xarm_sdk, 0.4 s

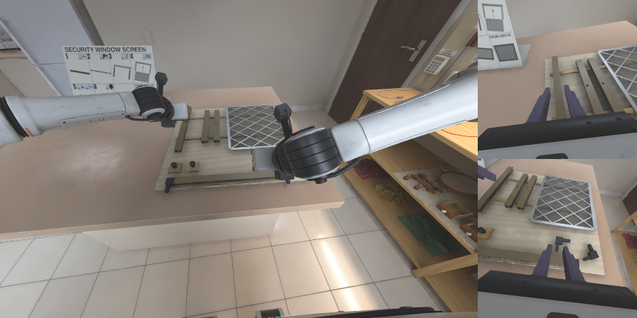R 478 -122 969, 67 0 -74, 0 -100 0, 28. L 735 179 973, 77 0 -64, 0 -100 0, 36. Base. Head -5 45. Camera 150 -7 1315, 70 -6 -71, -9 -100 0
right.set_servo_cartesian([478.0, -122.1, 969.2, 180.0, -41.9, 0.0])
right.set_gripper_position(184)
left.set_servo_cartesian([734.6, 179.0, 973.5, 179.8, -50.1, 0.4])
left.set_gripper_position(241)
base.move(0.0, 0.0, 0.0)
head.move(-5.0, 45.0)

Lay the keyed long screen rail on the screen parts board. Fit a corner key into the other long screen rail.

right.set_servo_cartesian([501.8, -122.5, 932.1, 180.0, -42.0, 0.0])
left.set_servo_cartesian([761.2, 178.7, 939.2, 179.9, -50.1, 0.3])
base.move(0.1, 0.0, 0.0)
head.move(-4.8, 45.0)
